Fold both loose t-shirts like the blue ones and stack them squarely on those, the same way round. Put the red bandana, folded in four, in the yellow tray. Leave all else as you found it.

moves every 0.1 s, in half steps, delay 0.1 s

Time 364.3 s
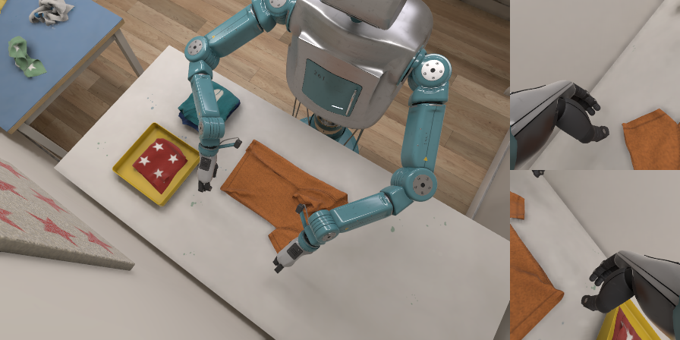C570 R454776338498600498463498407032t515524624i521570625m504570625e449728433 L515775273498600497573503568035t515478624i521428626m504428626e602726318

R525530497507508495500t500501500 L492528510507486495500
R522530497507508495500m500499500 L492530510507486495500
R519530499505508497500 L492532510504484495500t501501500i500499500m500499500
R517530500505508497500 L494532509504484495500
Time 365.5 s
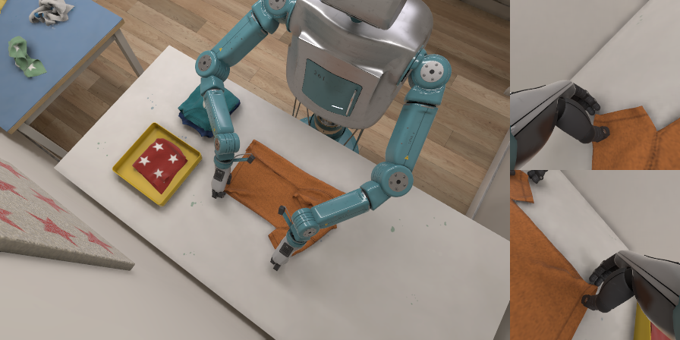C570 R462795338503600506453507412030t515524624i521569625m504569625e456736428 L513795278504600506557493582037t515479624i521427626m504427626e592733324

R500510500t500502500i500498500m500498500 L501512502t500498500i500503500m500503500
R501504502t501504499i500497499 L501506502t500494499i500505499m500503499
R502502503t501511498i500493499m500496499 L503504505t501486497i500510498m500505498
R502502503t502518495i500488497m500494498 L503504505t501480495i500514497m500507498
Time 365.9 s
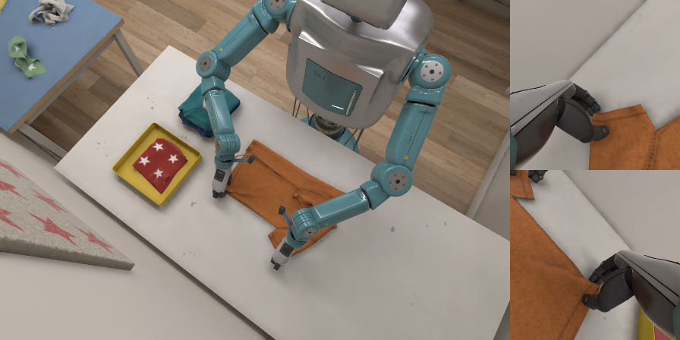C570 R463796338503600506453507412023t516529623i521566625m504567625e457737428 L513796278503600505557494582027t516473623i521432625m504430625e592734324

R502500503t501516495i500489497m500494498 L503502505i500511497
R502500503t501512497i500492498m500495499 L503500505t501489497i500508498m500505499
R501500504m500496499 L503500505t500494499i500505499m500505500
R501500504i500495499m500497500 L504500502
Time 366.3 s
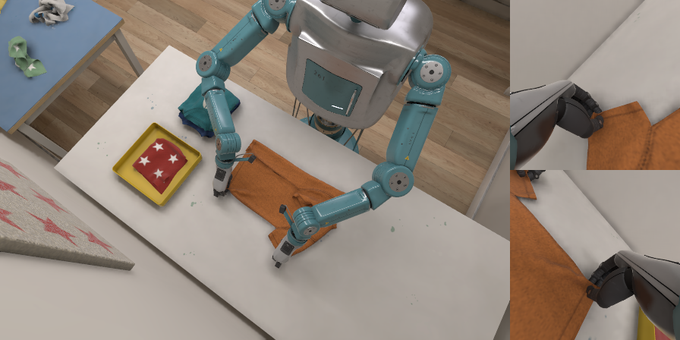C570 R463796339503600506453507412001t516542620i521558623m504560623e456737429 L514796279504600505557493582002t517457620i521443622m504437623e593734324

R502500503t500506498i499493498m500496499 L504500502t500495499i499505499m500504499
R502500503t500507498e495494503 L503500505t501494498i499506498m500504499
R501500504i499492498m500497500 L502500506
R501500504t501508498m500497500 L503500505t501494498i500507498m500503500
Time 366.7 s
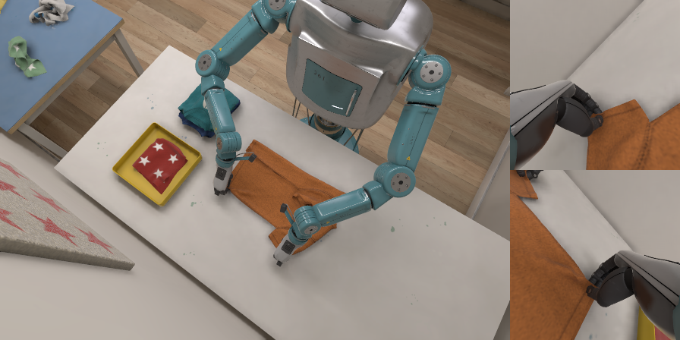C570 R463796340503600506453507412000t516543621i520558624m504558623e456736429 L515796280504600505557493582000t516456620i520444623m504442623e595734324

R503500505t501509497i500491497 L503500505t501493498
Ri500490497m500496499 L503500505m500502500
R502500503t501510496m500496499 L502500503t501492498i500508498m500502500
Ri500489496 Lt501492497
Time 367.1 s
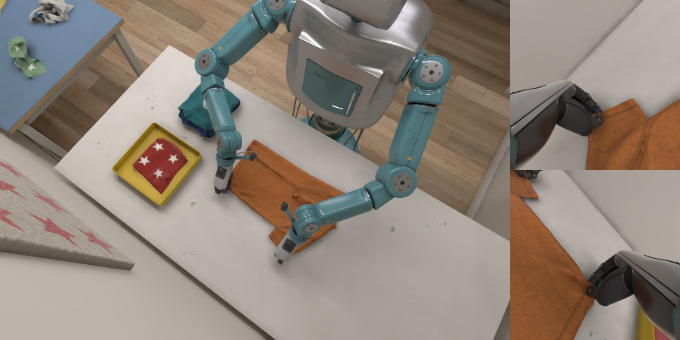C570 R464796341503600506453507412000t516542622i521557625m504556624e456737430 L516796281504600505557493582000t516456621i521444624m504444623e596735324

Rt501511496m500496499 Lt501491497i499509497m500503500
Ri499489496 Lt501490496i499510496
Lm500503499
Rt500512496 Li499510497
Ri499488496m500497499
Rt501512495
Rt501513495m500496498 Lt501489496m500503499
Ri500487495 L501502502i500510496
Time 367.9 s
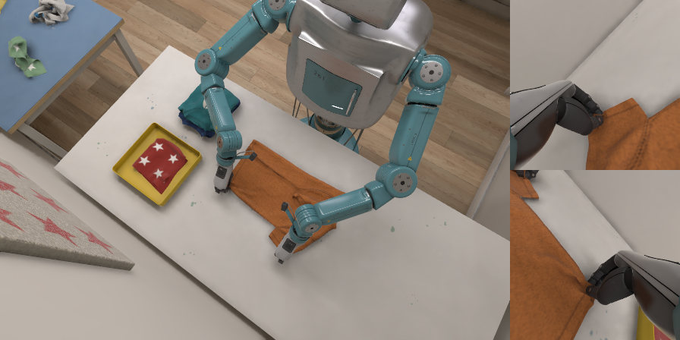C570 R464796341503600506453507412000t516543622i521557625m504554624e455737430 L516796281504600505557493582000t516456622i520446624m504446623e596735324

Rm501496498 L502502503t501488496
Lm501503499
Lt501488495i499511496
Ri498487495 Lm500504499
hold
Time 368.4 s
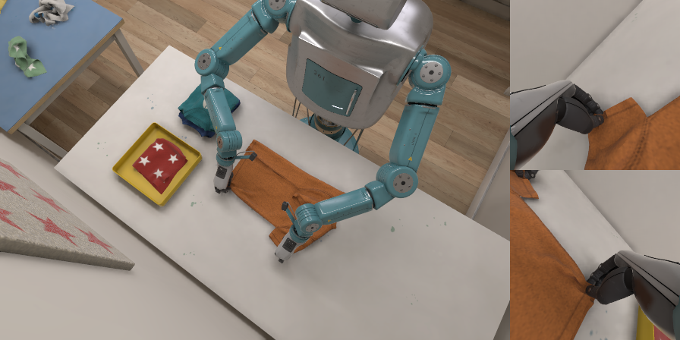C570 R464796341503600506453507412000t517543622i522557625m505554624e455737430 L516796281504600505557493582000t517456622i522446625m504447624e596735324

L500500500
R501498502 L501496502
L502490503t501487494i498511495e505490494
R501496502m500496499 L503486505
R502494503 L505482507
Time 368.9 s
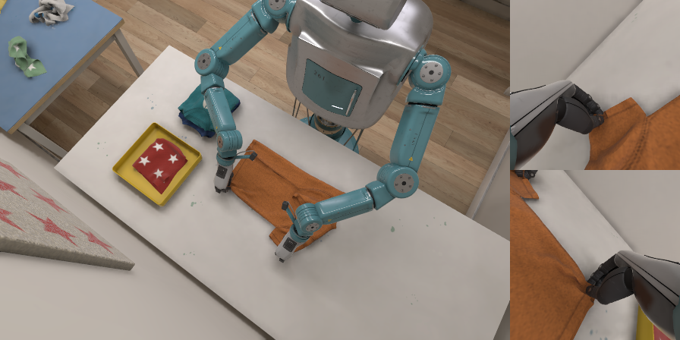C570 R464796341503600506453507412000t516543623i521557625m505554624e455736430 L516795282504600505557493582000t516456622i521446625m504447624e597734323

R502492503 L508482509t501487495
R502492503t501514494m500496498 L508476511
R503490505 L509474516
R503490508 L510474518
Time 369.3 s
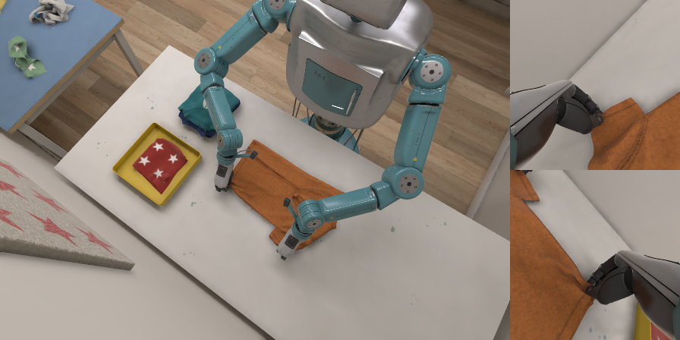C570 R465794342503600506453507412000t516542623i521556625m504553624e455736431 L518790284504600505557494582000t516455622i520446625m504447624e601733321

R503490508 L513474518i500512495m501504498
R505490507 L514474520
R506490505 L516474523
R506490505 L517474525
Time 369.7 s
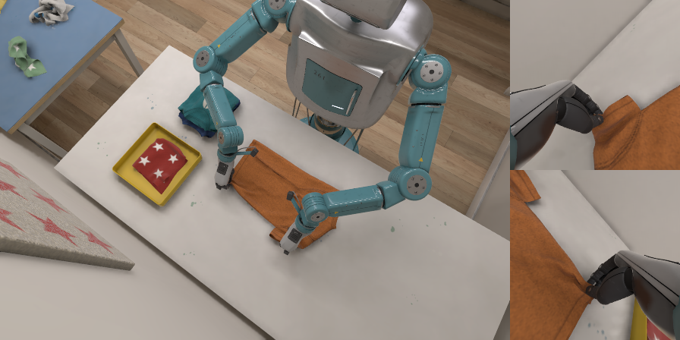C570 R466792343503600506453507412000t516543623i521556625m504553624e454735432 L520785288504600505557494582000t516455622i520446625m504447624e606732320

R506492508 L518474526
R504492509 L518474529
R507492510 L520474532
R507492510 L523476533
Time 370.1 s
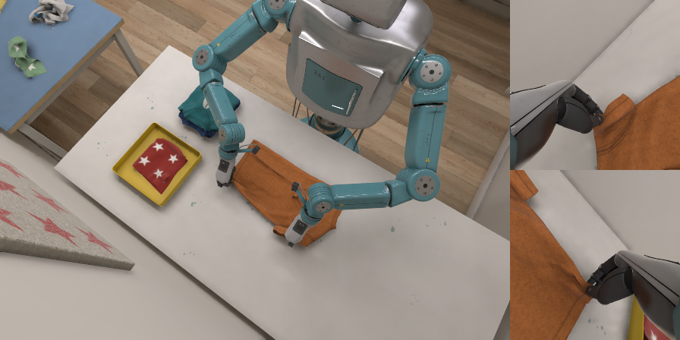C570 R467790345503600506453507412000t516543623i521556625m504553624e453735434 L524779294503600505557494582000t516455622i520446625m504447624e611731319

R507492510 L523478533
R506494508 L523480533e521490495
R506496508 L523484533e521492495
R507498510 L523490533e520498498
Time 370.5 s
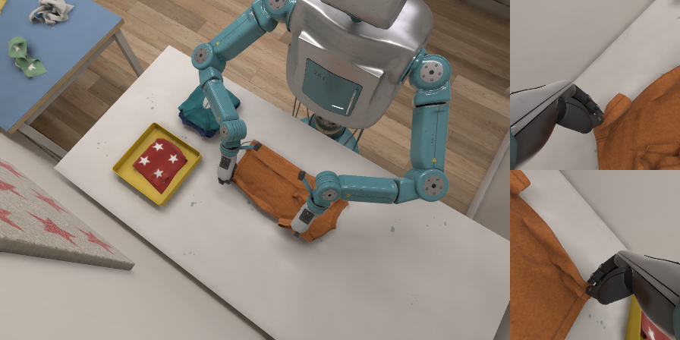C570 R468789347503600506453507412000t516543623i521556625m504553624e453735435 L529775301504600505557494582000t516455622i520446625m504447624e616730319

R507498510 L523498533e518502502
R506500508 L520502532
R506502508 L521508530
R506504508 L521514530
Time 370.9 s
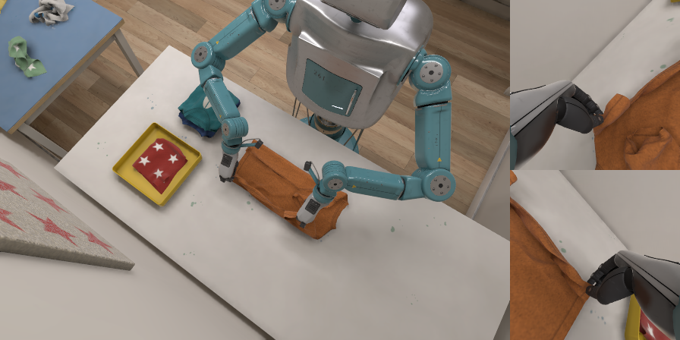C570 R470788349503600506453507412000t516543623i521556625m504553624e452735436 L534774308503600505557494582000t516455622i520446625m504447624e620731319

R506504508 L521516530
R503506508 L522518531
R503506508 L521520530
R505504507 L519522528502500499500
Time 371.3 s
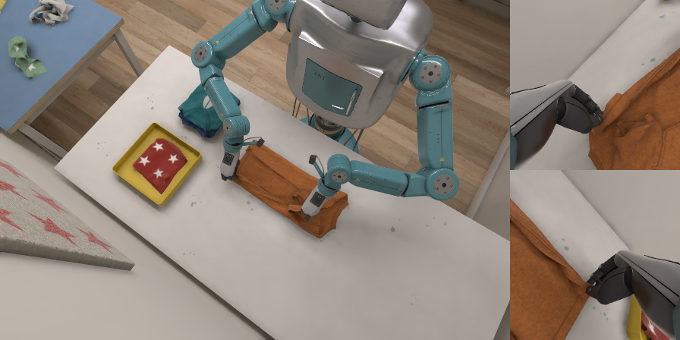C570 R470789350503600506453507412000t516543623i521556625m504553624e452736437 L538778315504600505557494582000t516455622i520446625m504447624e624733321

R505504507 L519522528
R505504507 L519520528
R505504507 L517518525
R505504507 L513518522
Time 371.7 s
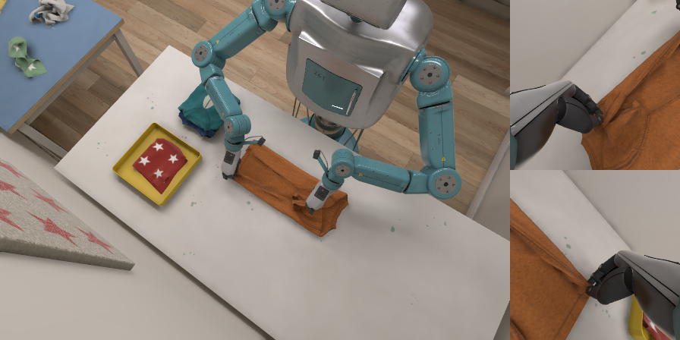C570 R472790352503600506453507412000t516543623i521556625m504553624e452736438 L542782320504600506557493582000t516455622i520446625m504447624e627736323

R503504505 L512518521
R502504503 L511516516
R502502503 L509514513
R504502502 L506510513
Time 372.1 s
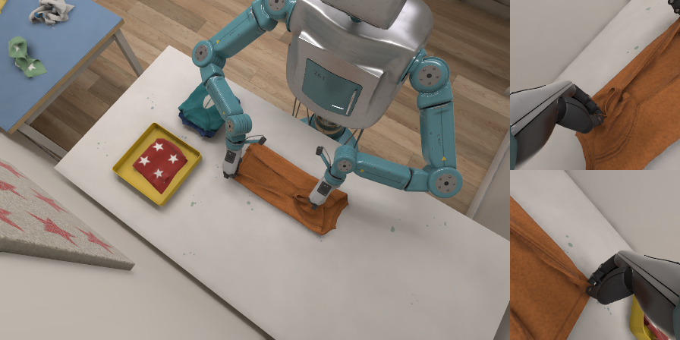C570 R472791353503600506453507412000t516543623i521556625m504553624e452736439 L545785324504600506557493582000t516455622i520446625m504447624e629737324

L507508510e502500499
R501502502 L503506505e502498499
Le500498500
R500500500
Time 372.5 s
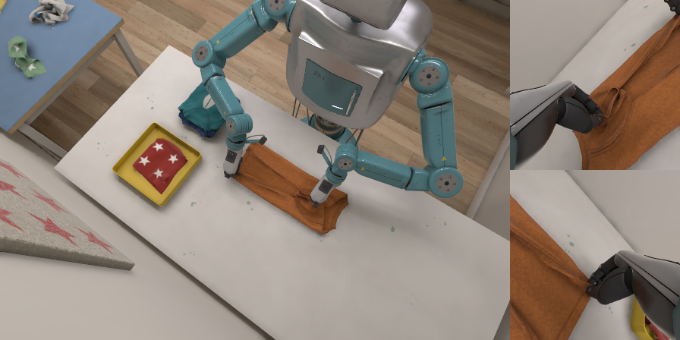C570 R472791353503600506453507412000t516543623i521556625m504553624e453737439 L546787326504600506557493582000t516455622i520446625m504447624e629737324

hold
hold
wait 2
L502502503
R501502502 L503504505
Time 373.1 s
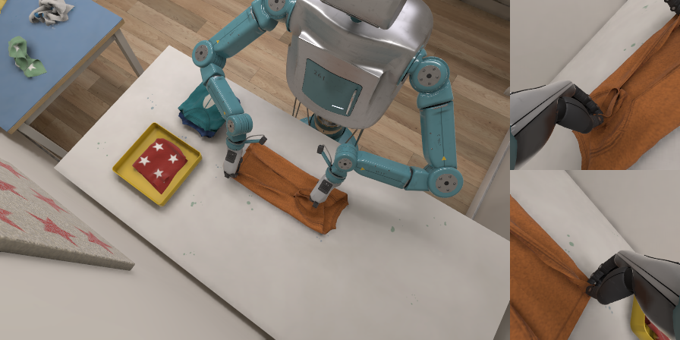C570 R473791353503600506453507412000t516543623i521556625m504553624e453737439 L546787326504600506557493582000t516455622i520446625m504447624e629738324

L507506507
R501504504 L506508508
L506508508
R501504502 L504506509
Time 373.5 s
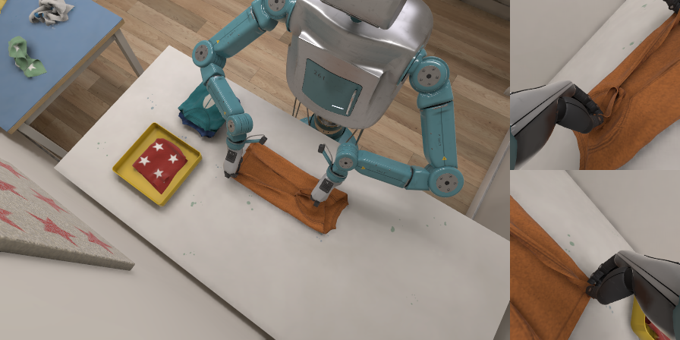C570 R473792354503600506453507412000t516543623i521556625m504553624e453737440 L547789328504600506557493582000t516455622i520446625m504447624e630738325

R501504502 L506506508
R502504503 L505506507t501488495
R501502504t500509497i499490496m500499499 L503502505t500493497i500508497m500502499
R501500504t499499500i500497499m500503501 L503500505t500502500i501501499m500498500
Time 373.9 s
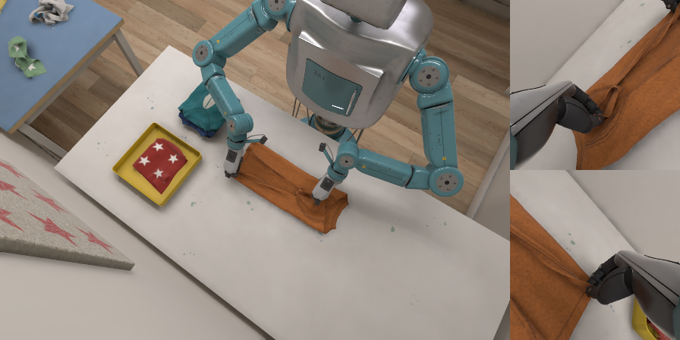C570 R473792354503600506453507412000t516542623i521556625m504553624e453737440 L548790329504600506557493582000t516455622i520446625m504447624e631739326

R503500505t499491502i500503500m500507501 L503500505t499511502i501494500m500493501
R503500505t499492502m500506501 L503500505t499510502i500496500m500495501
R503500505t499489501i500507500m500507500 L503500505t499513502i500492501m500492501
R502500506t500496500i500503500m500502500 L503500505t500505501i500496501m500497501
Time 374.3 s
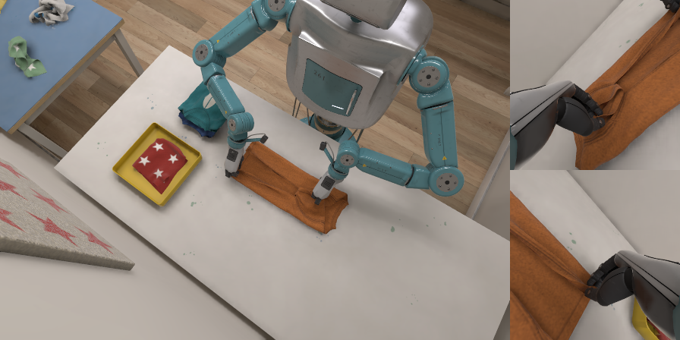C570 R474792355503600506453507412009t515535624i521559625m504559625e453737441 L549790330504600506557493582008t515464624i521441625m504441625e632739326

R502500506t500494500i500505500m500505500 L503500505t500506500i500495500m500495500
R503500505t500498500i500502500m500503500 L503500505t500501500i500498500m500498500
R503500505t500495500i500505500m500505500 L503500505t500504500i500495500m500495500
R503500505t500498500i500503500m500502500 L503500505t500502500i500498500m500498500
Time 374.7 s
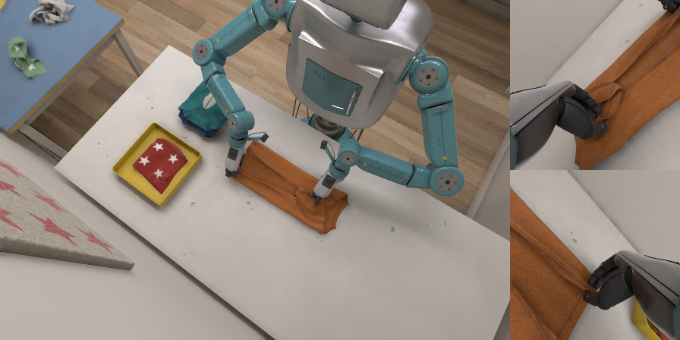C570 R474792356503600506453507412019t515530624i521564625m504564625e452737442 L549790331504600506557493582019t515470624i521436625m504436625e632739326

R502500506t500495500i500505500m500505500 L503500505t500505500i500495500m500495500
L503500505
R501500502
hold
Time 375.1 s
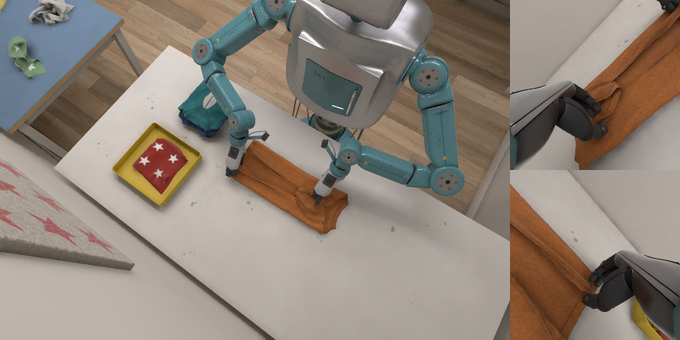C570 R474792357503600506453507412029t515525624i521569625m504569625e452737442 L550790332504600506557493582028t515475624i521431625m504431625e632739327

hold
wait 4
R505490507t500499500i500501500 L506486505t500502500i500499500m500499500
R510478510t500498500i500502500m500502500 L511470512i500498500m500498500
R512470514500498500500e489484505 L512462511498504501500t500502500m500498500
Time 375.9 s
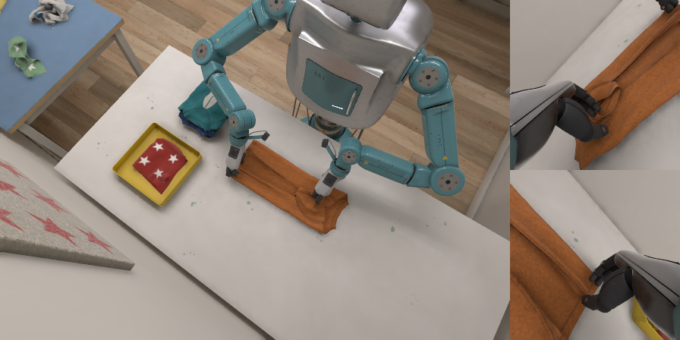C570 R475791358503600506453507412030t515524624i521570625m504570625e452737443 L551788333504600506557493582031t515476624i521430625m504430626e633739326

R512468514500496500500t500498500i500502500 L509462506498512501500t500502500i500498500m500498500
R510468515498492501500 L509464499498518501500
R510470515498488501500t501498500m500501500 L508468494498522501500t500502500m500499500
R509472516498484501500i500501500 L511470492500522503500
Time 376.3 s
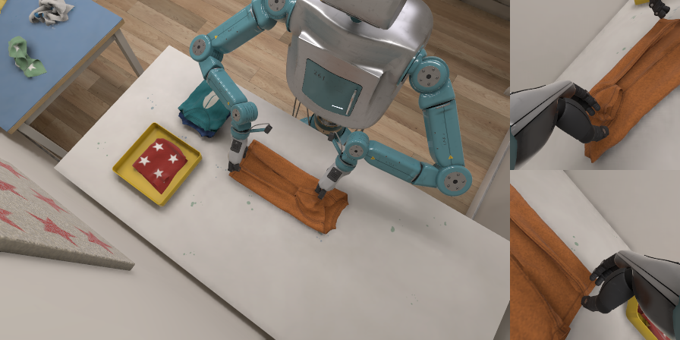C570 R478784361503600505457506410034t515522624i521572625m504572625e450734445 L553780334504600504565494576035t515478624i521428625m504428626e637734324

R509472516497484500500m500501500 L515472487500522503500i500499500m500499500
R508472514497484500500t500499500 L519474485498524501500
R506474515497484500500t500499500i500501500m500501500 L519476482498524501500t501501500i500499500m500499500
R503476515498484501500 L521478478500524503500
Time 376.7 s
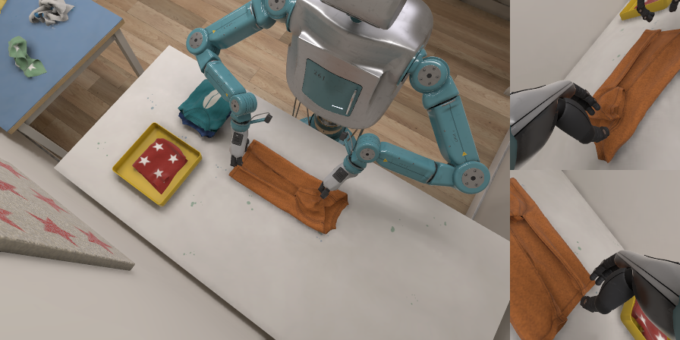C570 R479778364502600504468504405037t515521624i521573625m504573625e447730449 L556774331503600502577496564037t515479624i521427625m504427626e646726324

R503478515498484501500t500499500i500501500m500501500 L524482476500522503500t500501500i500499500m500499500
R502480513498484501500i500501500 L529484472498522501500t500501500
R500480514497484500500t500498500i500501500m500501500 L530486469498524501500t500501500i500499500m500499500
R500482514497484500500 L532488466500524503500t500501500
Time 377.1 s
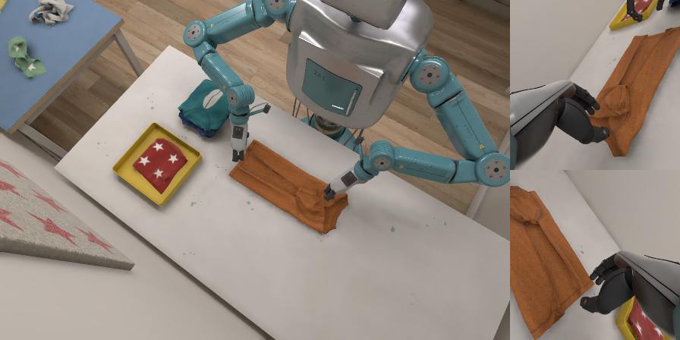C570 R480774367500600502479502402039t515520624i521574625m504574625e445726454 L562770326502600501587498550039t515480624i521426626m504426626e656717327

R498486514498484501500i500501500m500501500 L534490464500522503500t500501500i500499500m500499500
R496488512498484501500 L532492466498520501500t500501500
R495490511497486500500 L529494468498518501500
R495494506499490498500 L522498472500514500500
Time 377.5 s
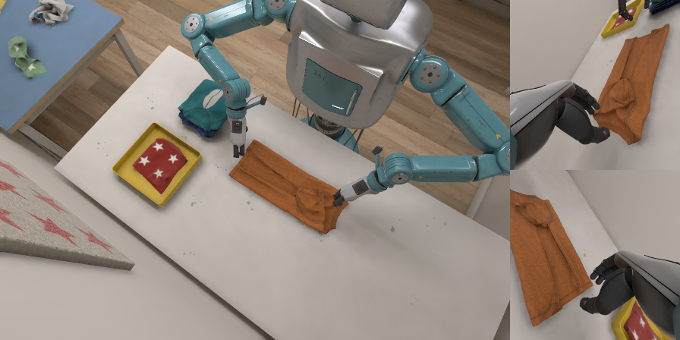C570 R479771370500600500491500400041t515519624i521575625m504575625e444723458 L568768319501600500594500535040t515481624i521425626m504425626e664709331

R498498504500494500500 L516500481500510500500
L509500489
hold
hold
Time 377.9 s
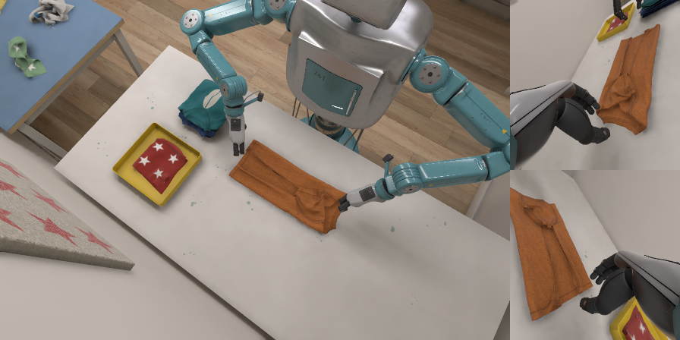C570 R479770371500600500495500400041t515519624i521575625m504575625e444723459 L571768315500600500596500529041t515481624i521425626m504425626e665708332

hold
R500500500500498500500 L492500503500502500500
R501500502500496500500 L485500506
R501500504500494500500 L477500506500504500500
R503500505500492500500 L471500508500506500500
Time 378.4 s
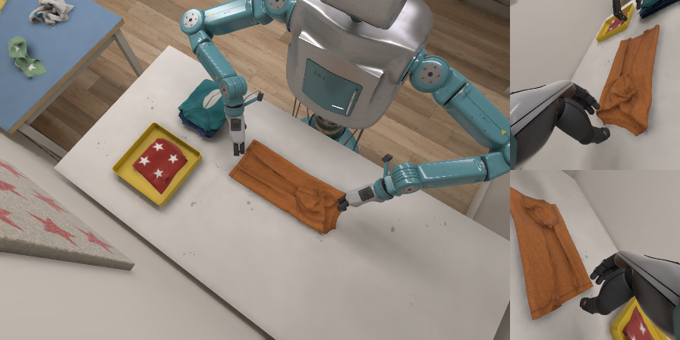C570 R479770371500600500497500400041t515519624i521575625m504575625e444722460 L569768316500600500596500528041t515481624i521425626m504425626e663710330

R503500505499490498500 L465500510500508500500
R505500507499488498500 L459500511500510500500e464516476
R505500507497486500500 L451502514500512500500
R506500508498484501500 L445502516500512500500
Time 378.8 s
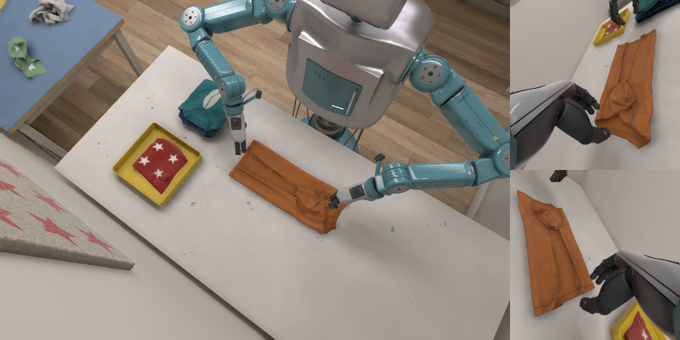C570 R480770372501600499504499400041t515519624i521575625m504575625e444721462 L562768318500600500598500522041t515481624i521425626m504425626e656714326

R506502508500484500500 L442502518500512500500
R508502509499482498500t500501500i500499500 L439500518500514500500i500501500
R506502508499482498500 L438502519500514500500
R506504508499482498500 L439502521500514500500
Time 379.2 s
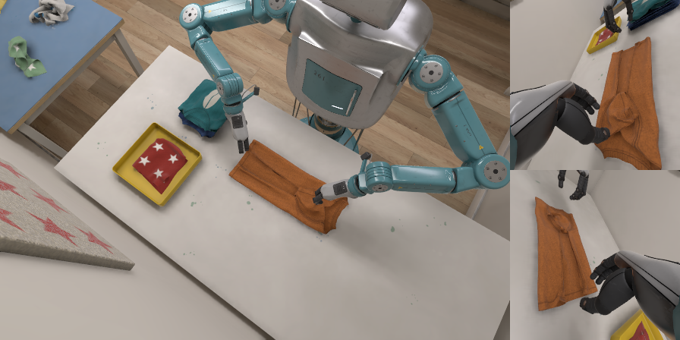C570 R481771374501600498517498402041t515519624i521575625m504575625e443720464 L549768321501600500599499512041t515481624i521425626m504425626e643719320

R506504508499482498500 L439502521498514501500
R507504510498482501500 L439502521500514503500t500499500m500501500
R506502508498482501500 L440502522501514502500
R506502508499482498500 L442504521500514500500i500501500
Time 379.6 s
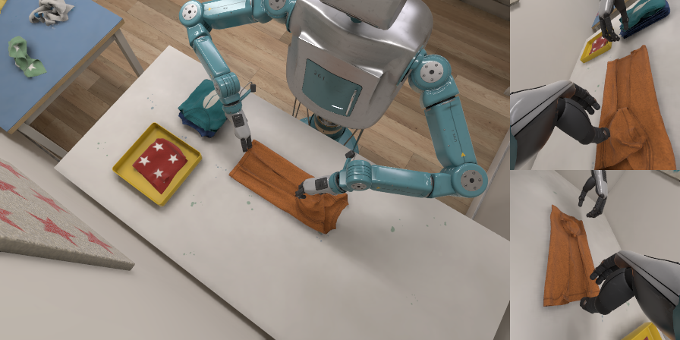C570 R483771376501600497530497405040t515520624i521574625m504575625e443719466 L536769326500600500600500502040t515481624i521426626m504425626e630723318

R505504507499484498500 L442504521500514500500
R506506508499484498500e498490501 L443504523500514500500e438504495
R507506507500482500500m500499500 L443504523498514501500
R505504507498482501500 L441504524498514501500m500501500
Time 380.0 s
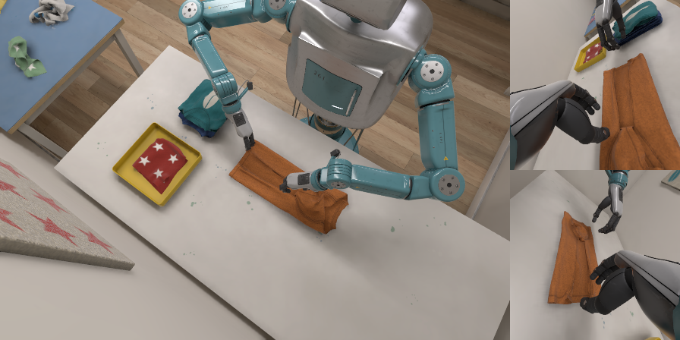C570 R484772378502600497542496409040t515520624i521574625m504575625e443717466 L524770330501600500600499491039t515480624i521427626m504426626e617725316

R505504507497482500500 L442504526500514500500
R505504507499482498500 L444504524500514500500
R505506507499482498500t500504500i500497500m500499500 L444506524499514498500
R505506507500482500500t500501500i500499500 L442510526498512497500
